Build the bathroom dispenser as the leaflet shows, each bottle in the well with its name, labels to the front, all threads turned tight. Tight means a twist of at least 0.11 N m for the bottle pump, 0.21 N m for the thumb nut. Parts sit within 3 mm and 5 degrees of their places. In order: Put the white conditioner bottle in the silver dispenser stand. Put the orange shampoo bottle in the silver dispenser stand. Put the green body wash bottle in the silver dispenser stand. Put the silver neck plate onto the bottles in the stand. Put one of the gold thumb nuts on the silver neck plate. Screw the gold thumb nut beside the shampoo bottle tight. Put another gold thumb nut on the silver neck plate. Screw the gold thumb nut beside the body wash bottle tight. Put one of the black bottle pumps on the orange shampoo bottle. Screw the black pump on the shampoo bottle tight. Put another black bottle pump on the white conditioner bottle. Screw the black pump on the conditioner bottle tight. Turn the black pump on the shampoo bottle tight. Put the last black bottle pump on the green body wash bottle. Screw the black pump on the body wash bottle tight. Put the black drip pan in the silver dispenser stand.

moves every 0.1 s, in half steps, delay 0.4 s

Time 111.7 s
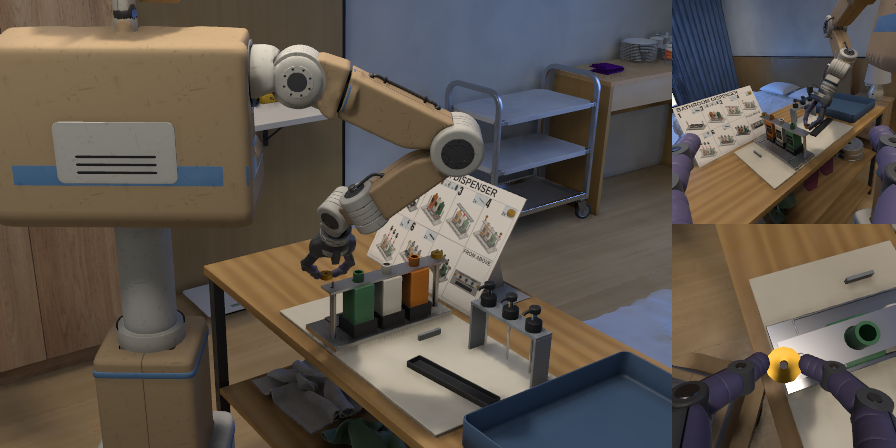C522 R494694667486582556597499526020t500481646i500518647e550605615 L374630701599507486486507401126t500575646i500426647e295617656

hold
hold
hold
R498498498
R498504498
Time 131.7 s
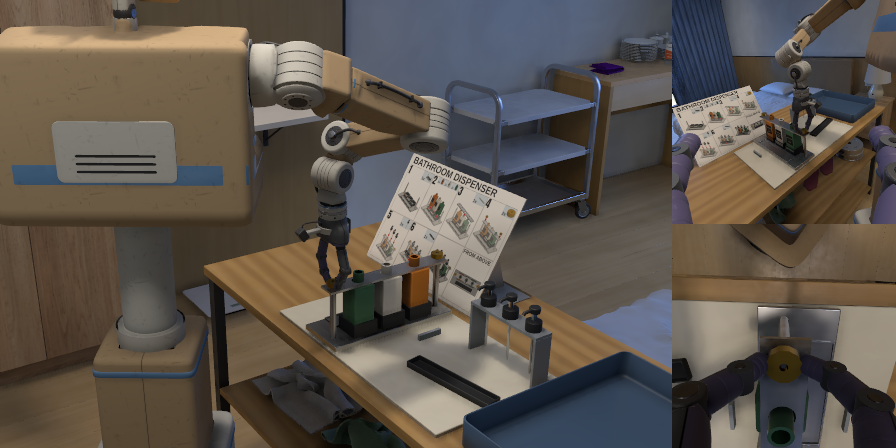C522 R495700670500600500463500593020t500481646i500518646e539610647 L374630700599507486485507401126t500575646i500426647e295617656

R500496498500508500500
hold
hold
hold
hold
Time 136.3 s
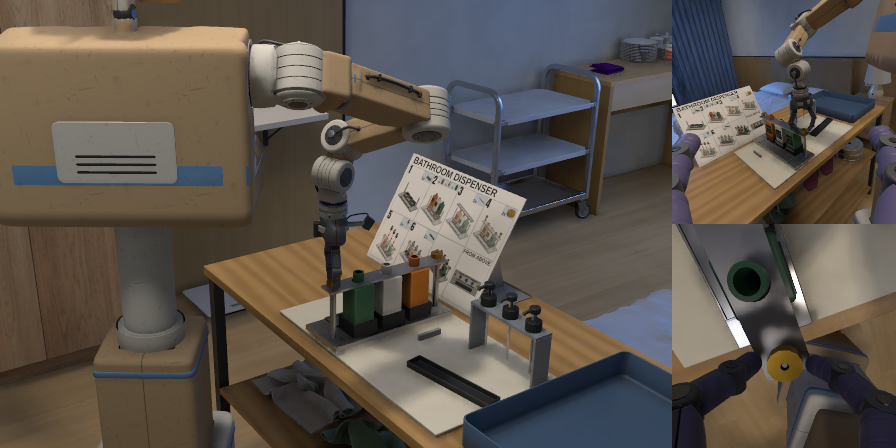C522 R495700670500600500536500407034t500475646i500525647e539605651 L374630700599507486485507401126t500575646i500426647e295617656

R500498498500392500500
R500498498500392500500
R500498498500390500500
R500496498500406500500
R500496498500448500500
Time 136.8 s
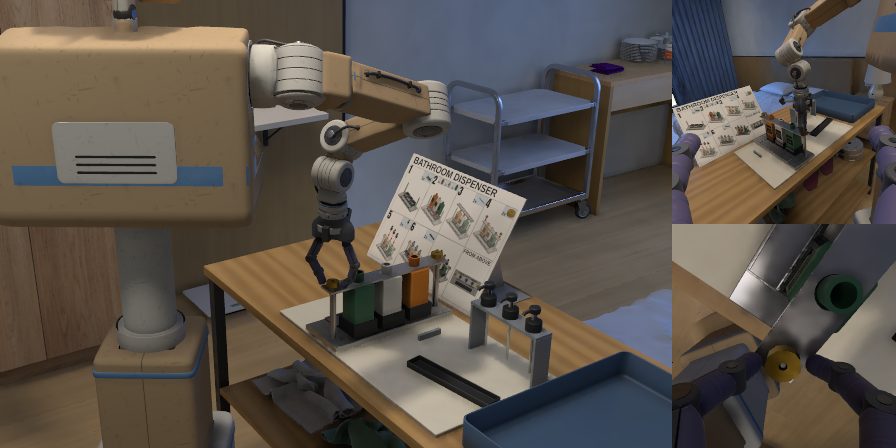C522 R495700670500600500598500478034t500475646i500525647e539603653 L374630700599507486485507401126t500575646i500426647e295617656

hold
hold
R502498498500500500500
hold
Rt500505500i500495500
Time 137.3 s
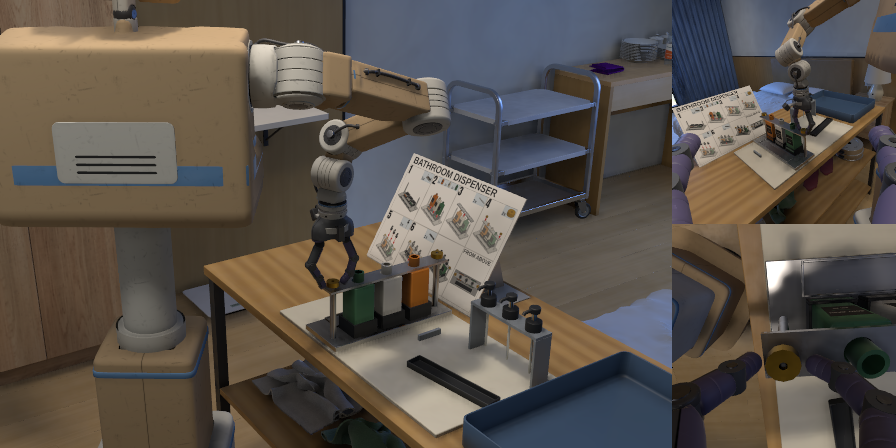C522 R495700670500600500588500548034t500475646i500525647e539602654 L374630700599507486485507401126t500575646i500426647e295617656

hold
Rt500505500i500495500
Rt500501500i500495500
R500498498t500499500i500495500
Rt500501500i500499500
Rt500507498i500492497
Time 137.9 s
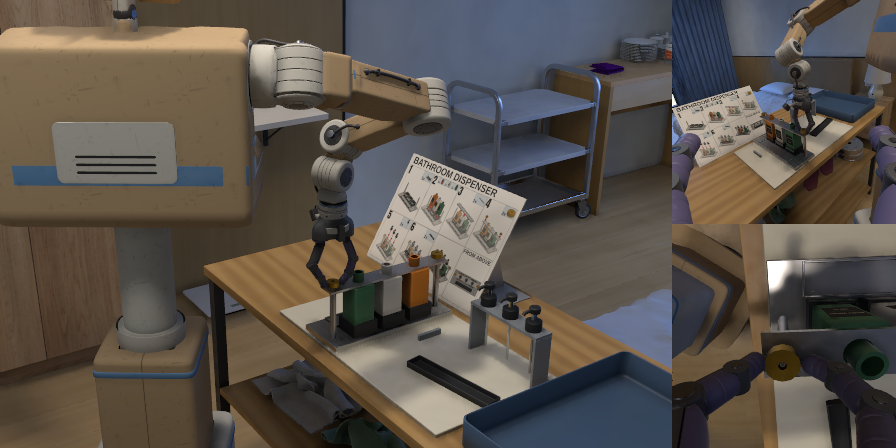C522 R495700670500600500588500548025t500479646i500520647e539602653 L374630700599507486485507401126t500575646i500426647e295617656

Rt500513496i500483493
Rt500518493i500476489
hold
R500496498500516500500i500476489
R500496498500556500500e500498502
R500498498500592500500
R500496498500606500500
R500496498502608500500
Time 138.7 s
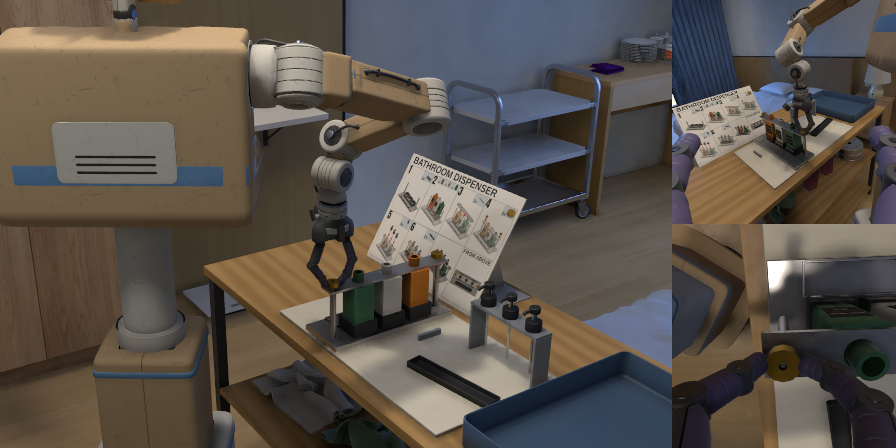C522 R495700670500600500590500545020t500481646i500517646e539602653 L374630700599507486485507401126t500575646i500426647e295617656

R500496498502608500500
R500496498500610500500
R500496498500608500500
R500496498500608500500e498502500
R500496498500610500500
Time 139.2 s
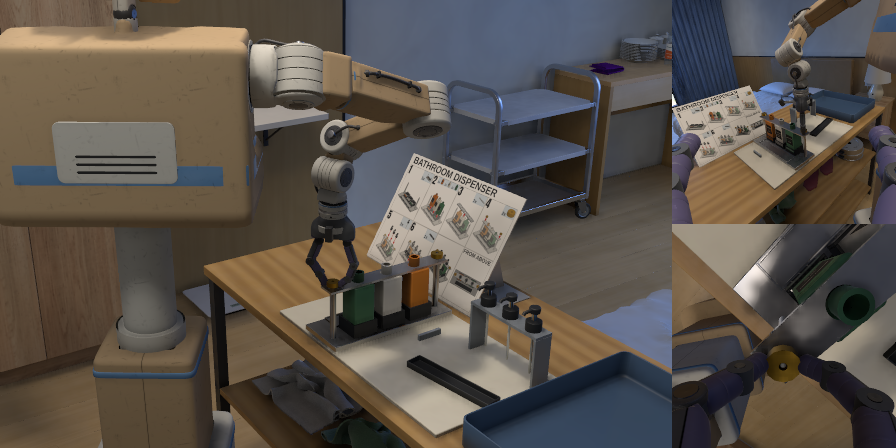C522 R495700670500600500590500457020t500481646i500517646e539604652 L374630700599507486485507401126t500575646i500426647e295617656

R500496500500610500500
R500496500500610500500
R500496498500610500500
R500496500500608498500
R500496500500608498500
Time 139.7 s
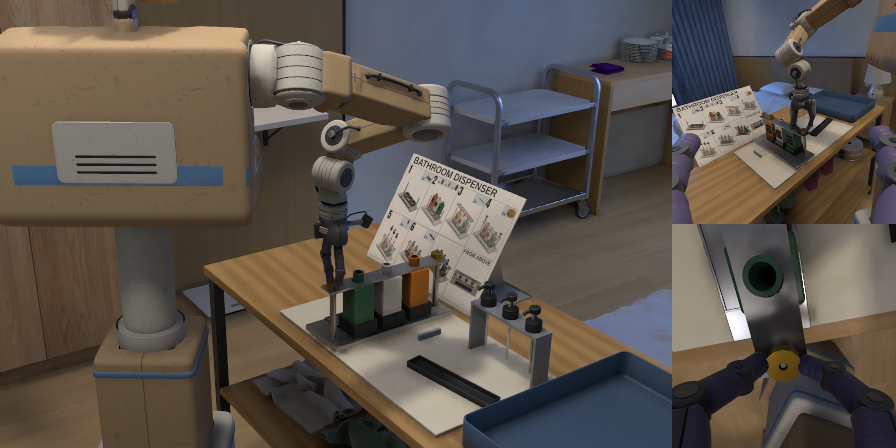C522 R495700670500600500515500401020t500481646i500518646e539605651 L374630700599507486485507401126t500575646i500426647e295617656

R500496500500608500500
R502496498502610500500e500500500
R502496498500608500500
R502496500500608500500
R502496498500610500500
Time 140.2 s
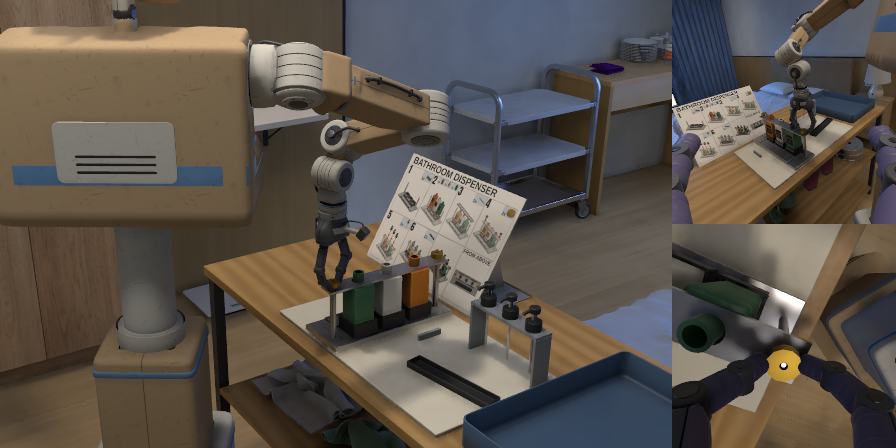C522 R495700670500600500426500433020t500481646i500518646e539607649 L374630700599507486485507401126t500575646i500426647e295617656

R502496498500610500500
R502496498500610500500
R502496498500610500500
R502496498500610500500
R502496498500608500500
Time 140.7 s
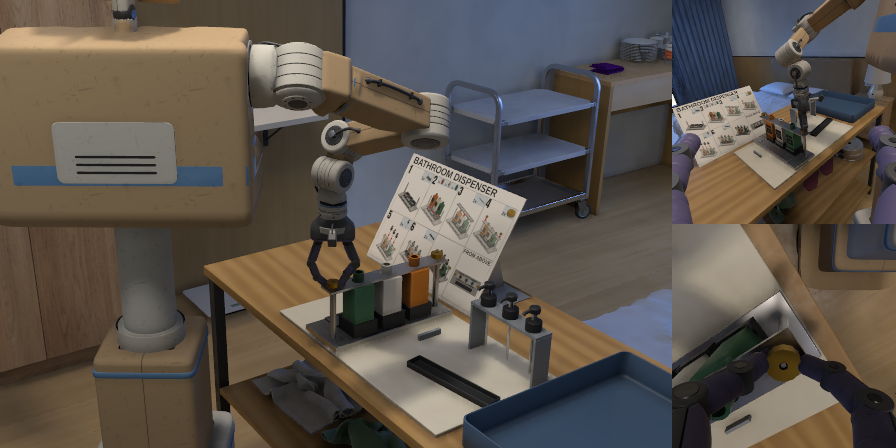C522 R495700670500600500403500524020t500481646i500518646e539608648 L374630700599507486485507401126t500575646i500426647e295617656

R502496498500610500500e497500503
R502496498500606500500
R502496498500610500500
R500496498500594500500
R500496498500554500500
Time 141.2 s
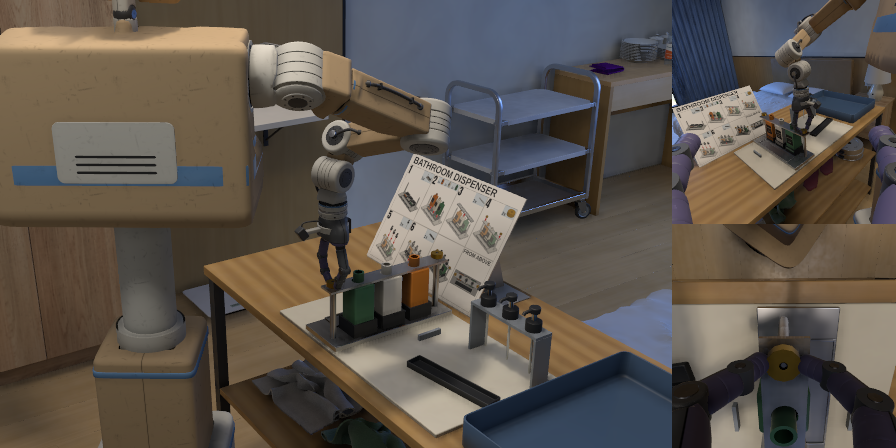C522 R495700670500600500466500594020t500481646i500518646e539610647 L374630700599507486485507401126t500575646i500426647e295617656

R500496498500516500500
hold
hold
hold
hold
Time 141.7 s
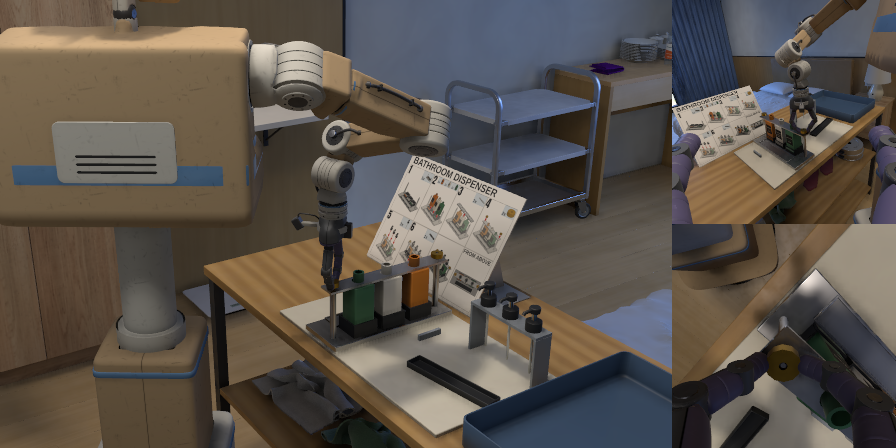C522 R495700670500600500527500596020t500481646i500517646e539611647 L374630700599507486485507401126t500575646i500426647e295617656

Rt500514495i500480492
Rt500506498i500491497
Rt500499500i500501500
Rt500497500i500503500
Rt500496500i500504500
Rt500495500i500506500
Rt500497500
Ri500503500
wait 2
R501498496500498500500
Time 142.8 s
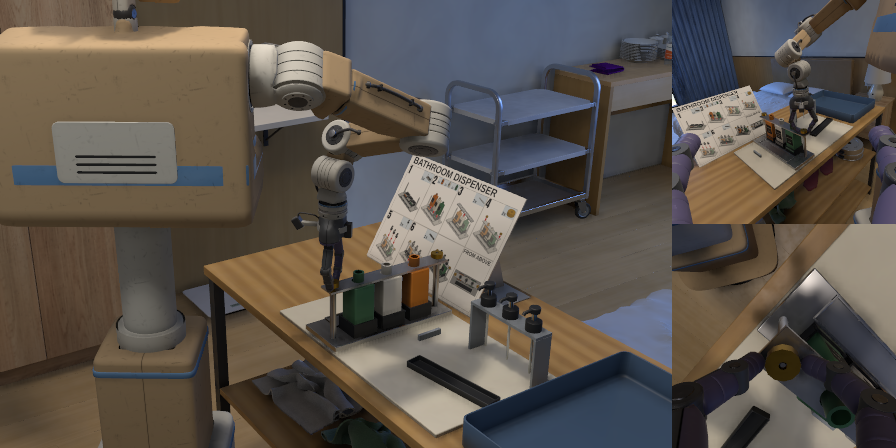C522 R495700670500600500527500596032t500475646i500523647e539611647 L374630700599507486485507401126t500575646i500426647e295617656

R499498496500464500500
R500496498500424500500
R500496498500398500500
R500498498500394500500
R500498498500390500500
R500498498500392500500
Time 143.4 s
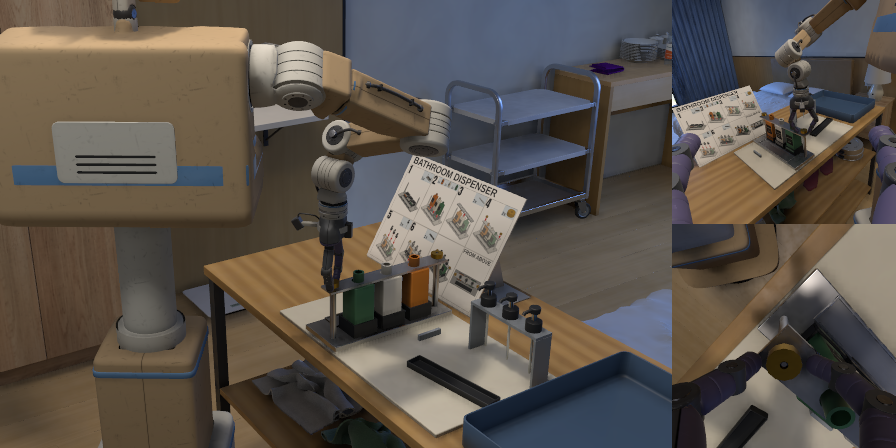C522 R495700670500600500510500599034t500475646i500525647e539610647 L374630700599507486485507401126t500575646i500426647e295617656

R500498498500390500500e500488510
R500498498500392500500
R502496498500392500500
R500498498500392500500
R500498498500390500500
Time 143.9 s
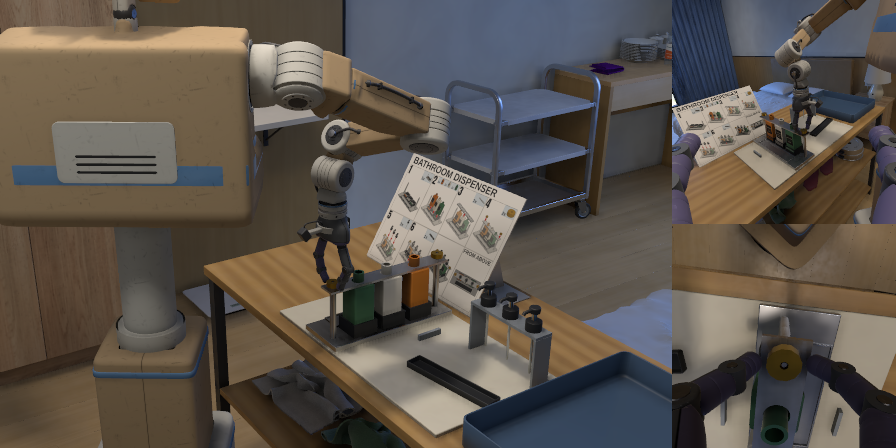C522 R495700670500600500424500565034t500475646i500525647e539609648 L374630700599507486485507401126t500575646i500426647e295617656

R500498498500392500500
R500496498500392500500
R502496498500392500500
R500498498500392502500
R500498498500392502500e500490508
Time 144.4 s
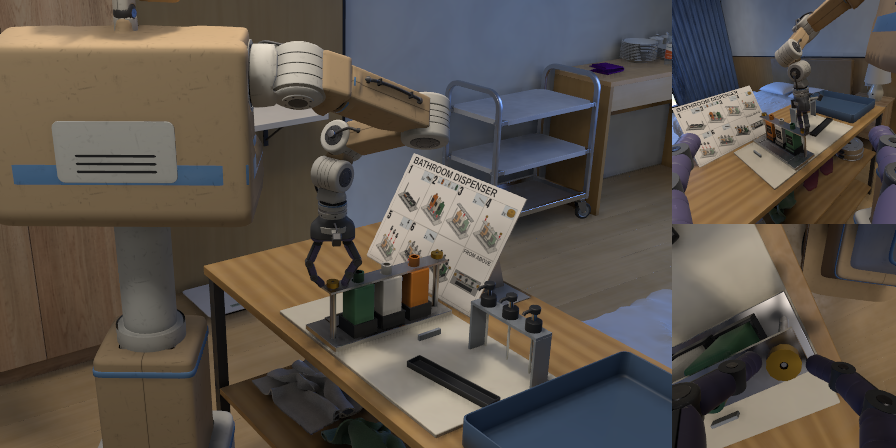C522 R495700670500600500404500473034t500475646i500525647e539607649 L374630700599507486485507401126t500575646i500426647e295617656

R501498496500390500500
R500496498502394500500
R500498498502392500500
R500498498500390500500
R500498498500390500500
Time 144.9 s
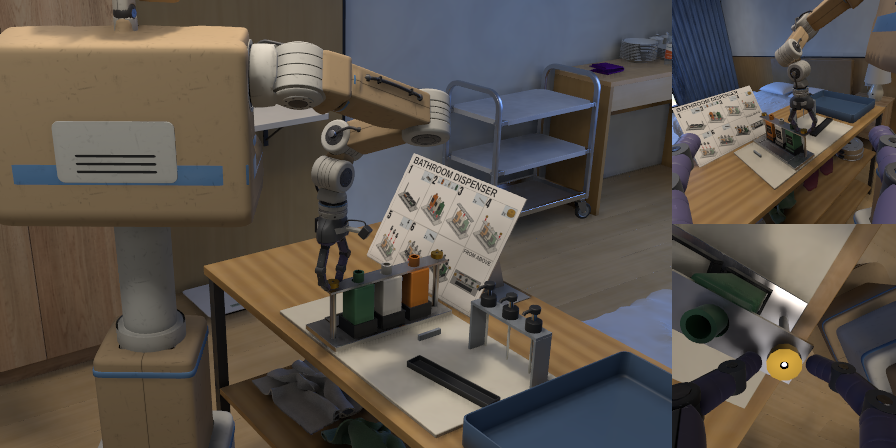C522 R495700670500600499460499408034t500475646i500525647e539606650 L374630700599507486485507401126t500575646i500426647e295617656

R500498498500392500500
R500498498500390500500
R500496498500396500500e498488511
R502496498500426500500
R500498498500468500500
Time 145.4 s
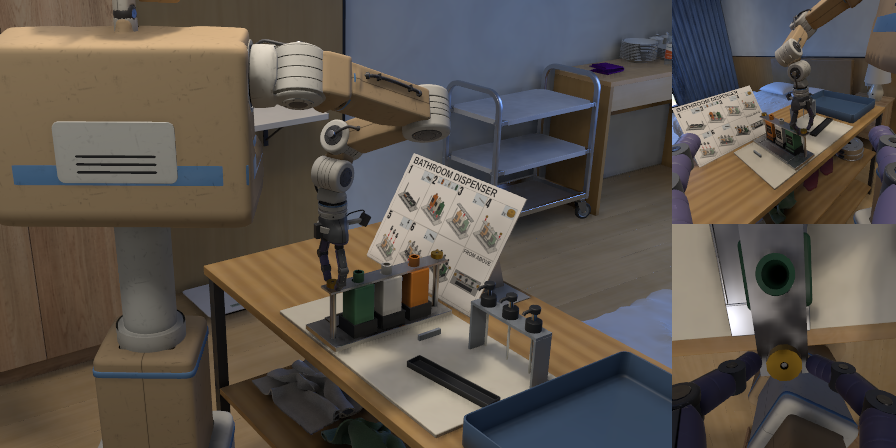C522 R495700670500600500562500421034t500475646i500525647e539605652 L374630700599507486485507401126t500575646i500426647e295617656

hold
R499498496
Rt500504500i500496500
Rt500505500i500495500
Rt500505500i500495500
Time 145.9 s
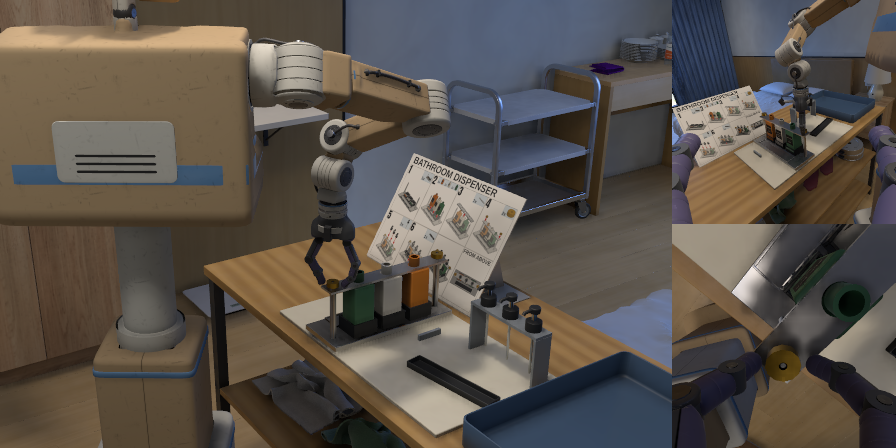C522 R495700670500600500596499471034t500475646i500525647e539603653 L374630700599507486485507401126t500575646i500426647e295617656

Rt500505500i500495500
Rt500502500i500495500
Ri500498499
Rt500508497i500489496
Rt500514494i500481492
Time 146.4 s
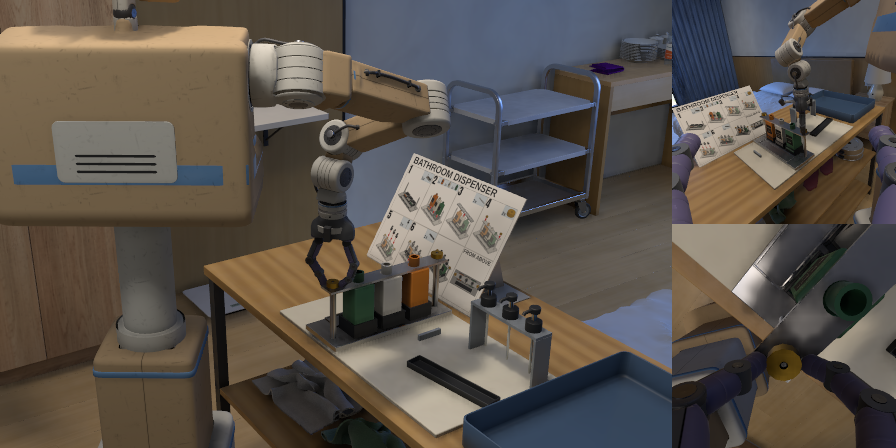C522 R495700670500600499596500471024t500480646i500520647e539603653 L374630700599507486485507401126t500575646i500426647e295617656

R500498498500502500500t500517493i500476490
R500496498502534500500i500477490
R500496498502574500500i500477490
R502496498500598500500
R502496498500602500500
R500496498500604500500
R500496498500604500500
R502496498500604500500
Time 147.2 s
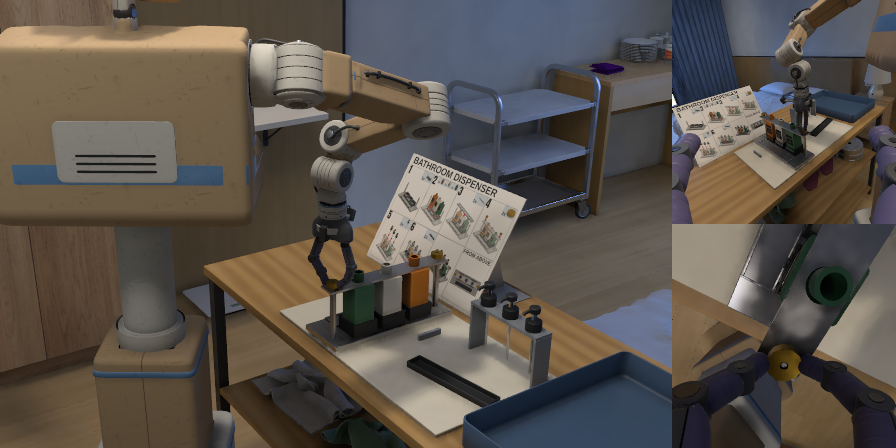C522 R495700670500600500580500440020t500481646i500518646e539604652 L374630700599507486485507401126t500575646i500426647e295617656

R502496498500604500500e500502500
R500496498500604500500
R500496498500606500500
R500496498500606500500
R500496498500606500500
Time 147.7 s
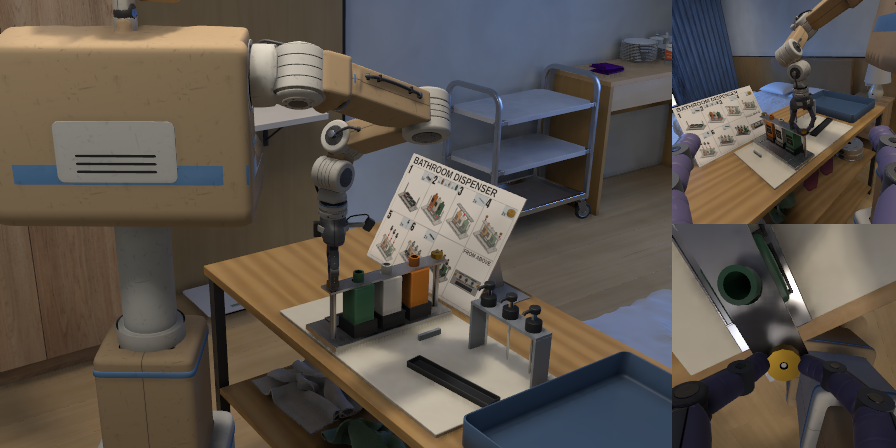C522 R495700670500600500490500400020t500481646i500518646e539606650 L374630700599507486485507401126t500575646i500426647e295617656

R500496498500604500500
R500496498500604498500
R500496498500604498500e497504503
R500496498500604500500
R502496498500590500500
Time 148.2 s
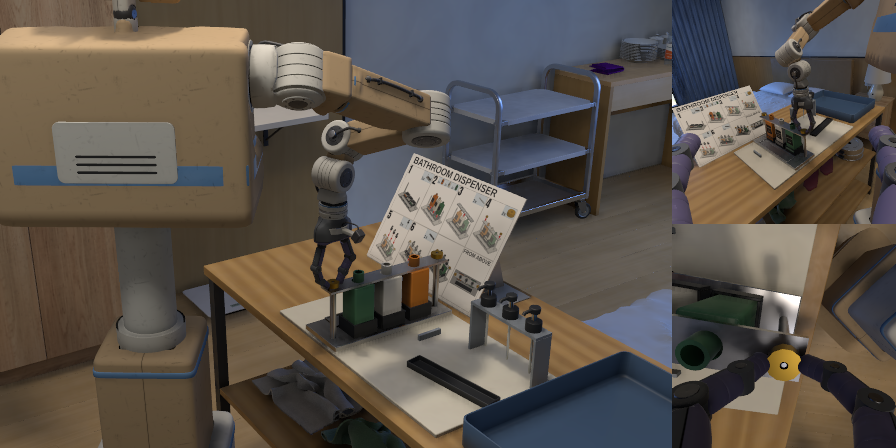C522 R495700670500600500413500450020t500481646i500518646e539607649 L374630700599507486485507401126t500575646i500426647e295617656

R502496498500570500500
R500496498500558500500
R500496498500552500500
R500496498500552500500
R500496498502550500500
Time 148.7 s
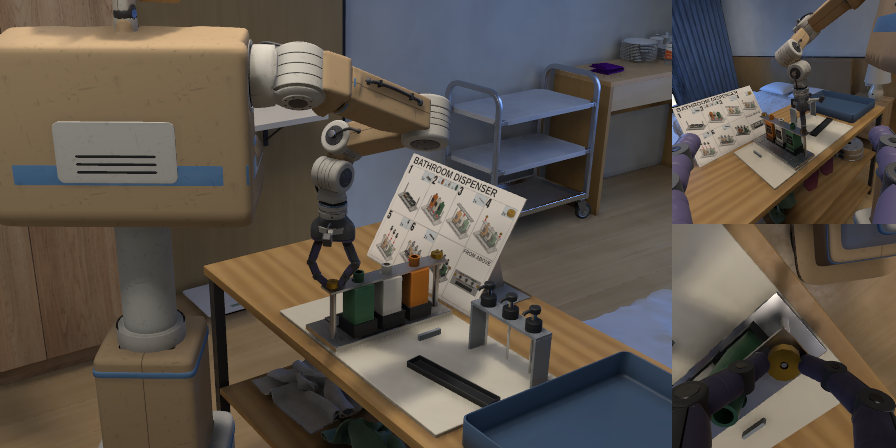C522 R495700670500600500404500529020t500482646i500518646e539609648 L374630700599507486485507401126t500575646i500426647e295617656

R500496498502552500500
R500496498500552500500e499496504
R500496498500552500500
R500496498500554500500
R500496498500554500500
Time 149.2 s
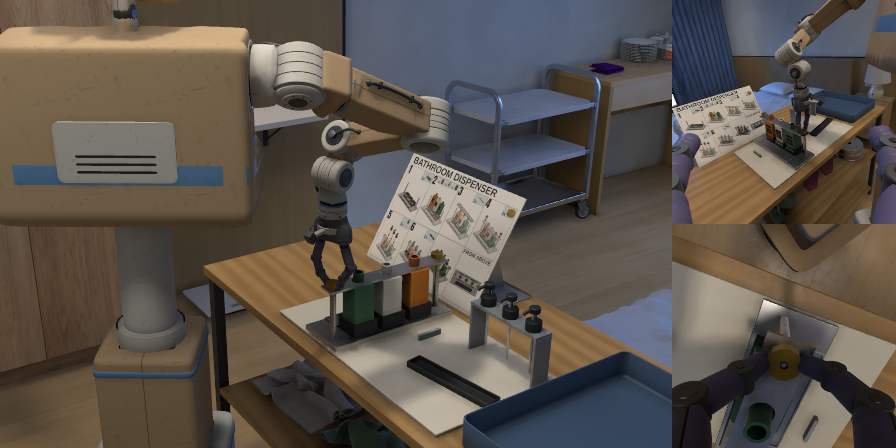C522 R495700670500600500428500570020t500481646i500518646e539610647 L374630700599507486485507401126t500575646i500426647e295617656

R500496498500552500500
R500496498500552500500
R500496498500554500500
R500496498500542500500
R500496498500528500500
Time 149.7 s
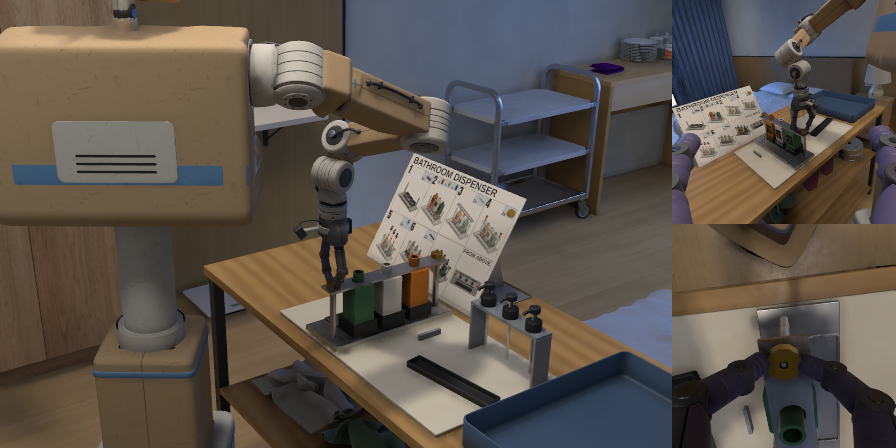C522 R495700670500600500467500594021t500481646i500518646e539610647 L374630700599507486485507401126t500575646i500426647e295617656

R500496498500522500500
R500496498500520500500
R498498498500496500500
R495498497
hold
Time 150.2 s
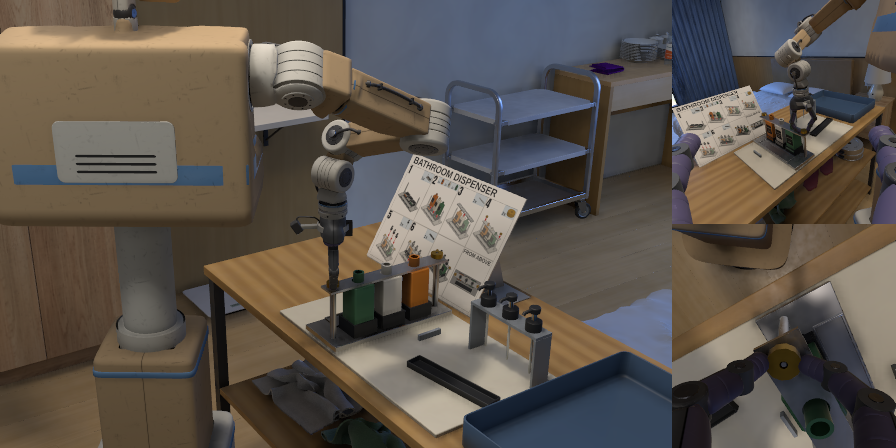C522 R496700670500600500499500600022t500481646i500519646e539610647 L374630700599507486485507401126t500575646i500426647e295617656

hold
hold
R495496497500512500500
R495496497500528500500
R495498497500536502500
R493498497500538502500
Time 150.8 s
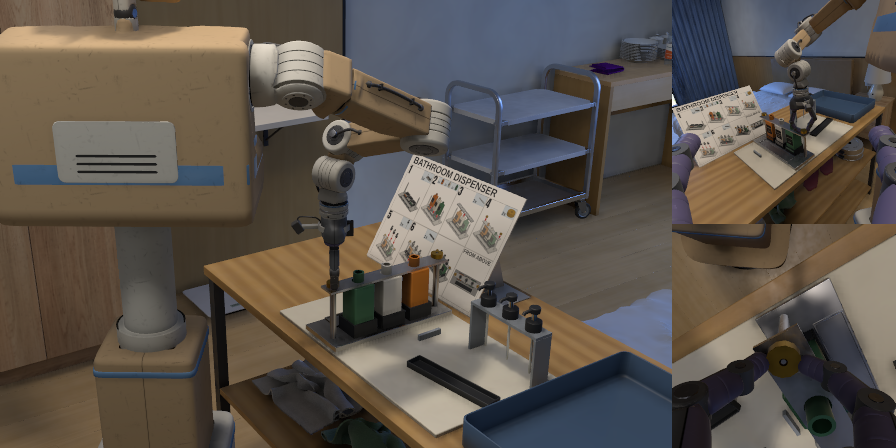C522 R496700670500600500498500600021t500481646i500518646e539610647 L375630700599507486485507401126t500575646i500426647e295617656

R494496499500538500500
R492496500500538500500
R492496500500538502500
R492496502500536502500
R494496499500522500500
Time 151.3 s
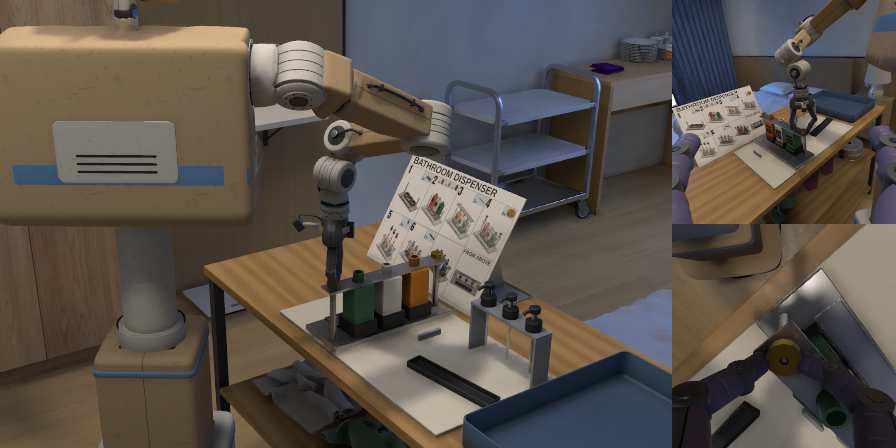C522 R496700669500600500521500598020t500481646i500518646e539611646 L375630700599507486485507401126t500575646i500426647e295617656

R496496499502508500500
hold
hold
R496496499500502500500
R496496499500504500500
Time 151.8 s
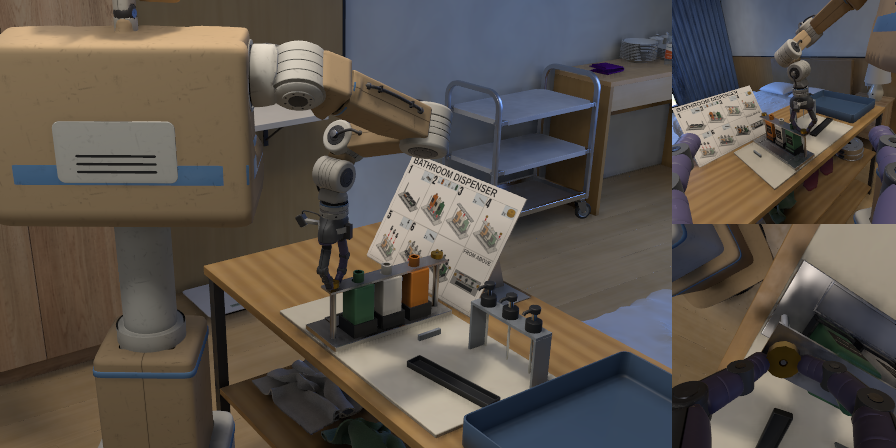C522 R496700669500600499549501587020t500481646i500518646e539611646 L374630700599507486485507401126t500575646i500426647e295617656

hold
hold
Rt500513495i500483493
Rt500504498i500494498
Rt500499500i500501500
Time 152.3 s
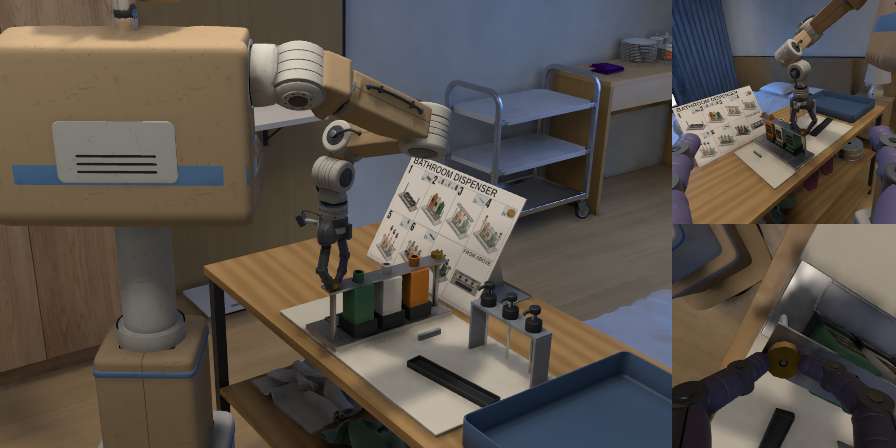C522 R496700669500600499550500586020t500481646i500518646e539612646 L374630700599507486485507401126t500575646i500426647e295617656

Rt500497500i500503500
Rt500495500i500504500
hold
Ri500503500
hold
R502498498500494500500t500499500i500502500
R502498498500456500500
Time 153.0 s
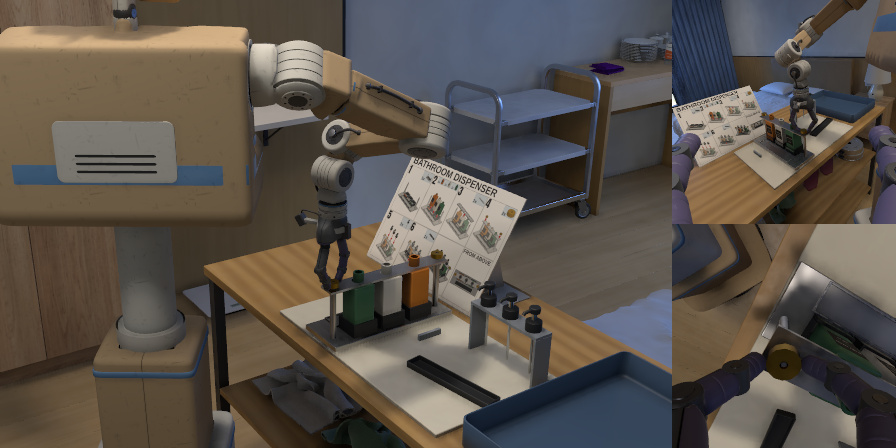C522 R495700670500600500550500586030t500476646i500522646e539612646 L374630700599507486485507401126t500575646i500426647e295617656

R500498498500416500500
R500498498500394500500
R500498498500388500500
R500498498500390500500e500490510
R500498498500388500500
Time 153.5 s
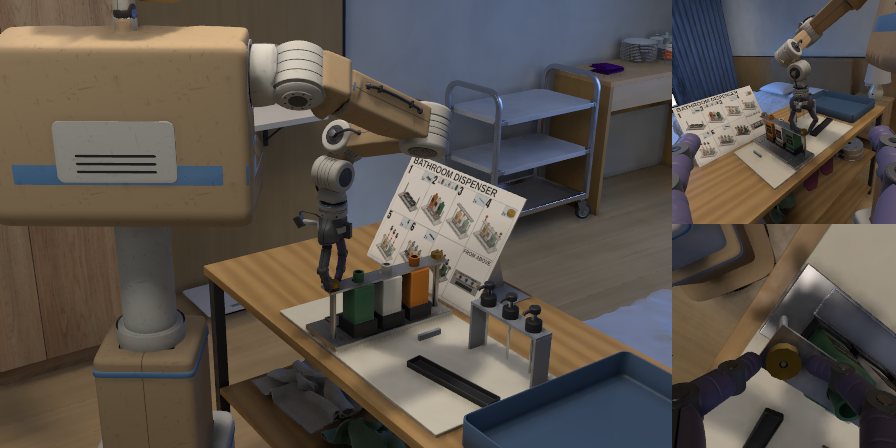C522 R495700670500600500523500597034t500475646i500525646e539611646 L374630700599507486485507401126t500575646i500426647e295617656

R500498498500390500500
R500498498500396500500
R501498496500434500500
R502496498500474500500
hold
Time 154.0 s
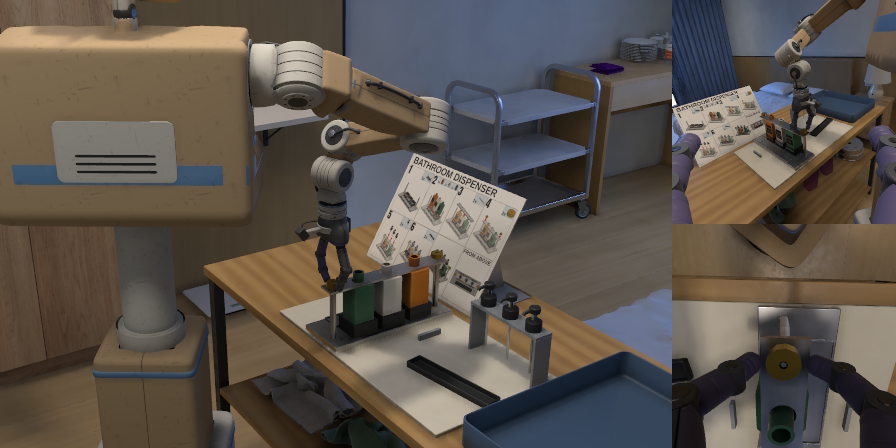C522 R495700670500600500437500578034t500474646i500525646e539610648 L374630700599507486485507401126t500575646i500426647e295617656

R500498498
Rt500504500i500496500
hold
Rt500504500i500496500
Rt500504500i500496500
Rt500504500i500496500
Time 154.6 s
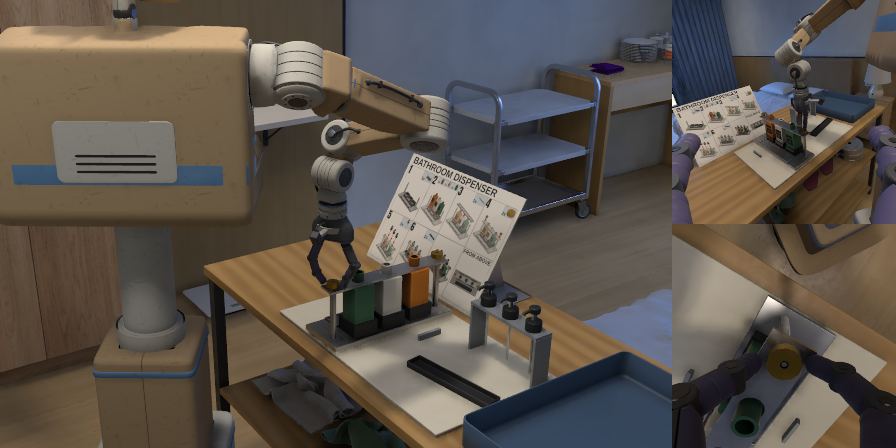C522 R495700670500600500412500548033t500475646i500524646e539609648 L374630700599507486485507401126t500575646i500426647e295617656

Rt500504500i500496500
Rt500504498i500492497
Rt500510496i500484494
R500498498500502500500t500515493i500477489
R500496498500516500500t500515494i500478490
R500496498500530500500t500515494i500477490
R500496498500536500500
R500496498500538500500i500478491
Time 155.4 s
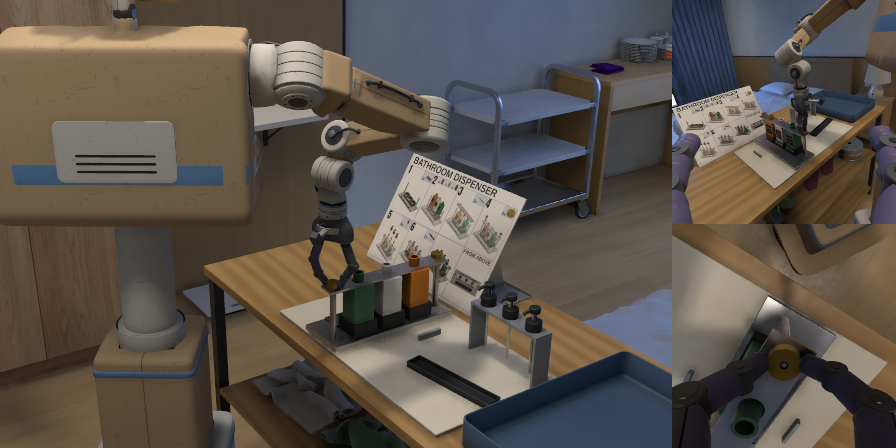C522 R495700670500600500412500548021t500481645i500518646e539609648 L374630700599507486485507401126t500575646i500426647e295617656

R499496496500538500500
R500496498502538500500
R500498498502530500500
R502498502500520500500
R504498501500514500500
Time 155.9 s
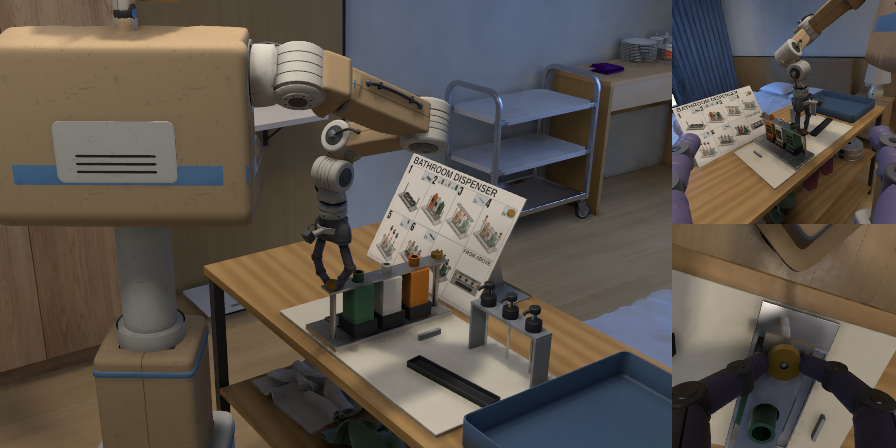C522 R495700669500600499430501572022t500481645i500519646e539610648 L374630700599507486485507401126t500575646i500426647e295617656

R507498503500514500500
R506498501502514500500
R506496501502514500500
R506498501502522498500
R506498501500532498500
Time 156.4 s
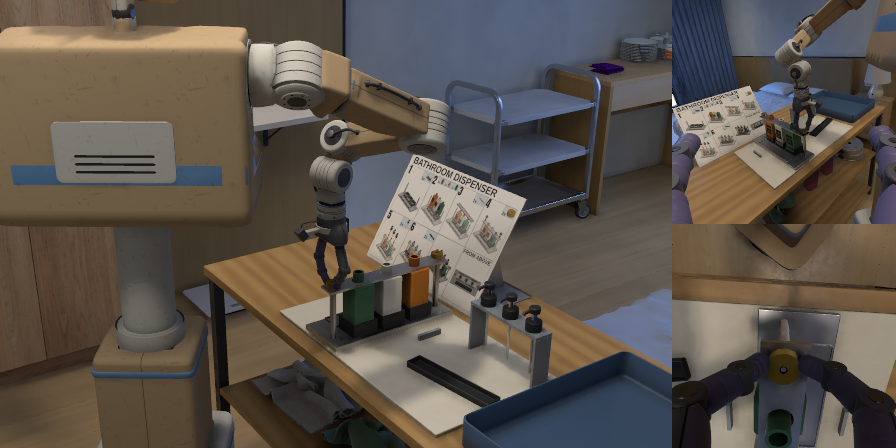C522 R494700669500600499445500583020t500481645i500518646e539610647 L374630700599507486485507401126t500575646i500426647e295617656

R506498501500528500500
R504498499500518500500
R502496498500514500500
R502498498500514500500
R502498498500512500500e499494506
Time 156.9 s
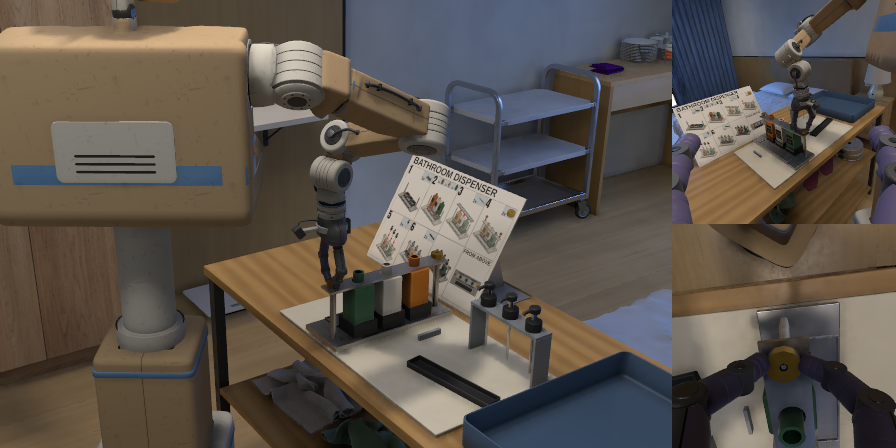C522 R495700670500600499463500593020t500481645i500518646e539611647 L374630700599507486485507401126t500575646i500426647e295617656

R502498498500514500500
R502498498500524500500
R502496498500532500500
R500498498502526500500
R500498498502518500500
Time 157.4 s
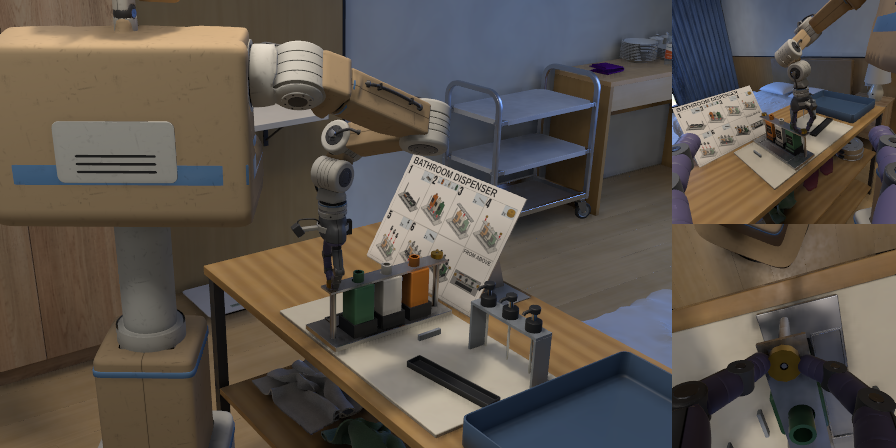C522 R495700670500600499474501597020t500481645i500518646e539610647 L374630700599507486485507401126t500575646i500426647e295617656

R500498498500516500500
R500498498500514500500
R500498498500514500500
R500498498500514500500
R500498498500500500500
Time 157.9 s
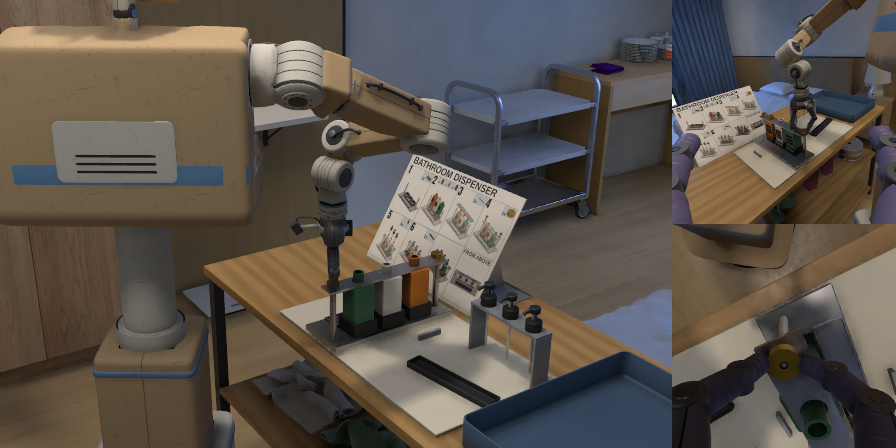C522 R495700670500600500494500600021t500481645i500518646e539610647 L374630700599507486485507401126t500575646i500426647e295617656

hold
hold
hold
hold
Rt500514495i500479492
